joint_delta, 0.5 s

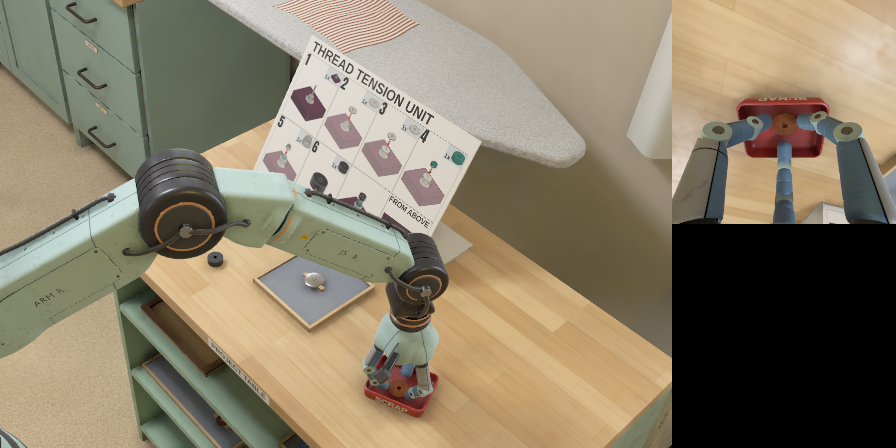R joints 38 47 68 7 56 -113, 473 -387 27, 0 -1 -100, 32 95 -1, 34, tips 0 -25 146, 22 13 147, -21 13 147. Torso joints 192. Camera -287 -783 1136, 60 42 -68, 61 -79 5

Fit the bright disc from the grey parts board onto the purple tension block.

R494439500495558441513t500493500i506503500m494503500
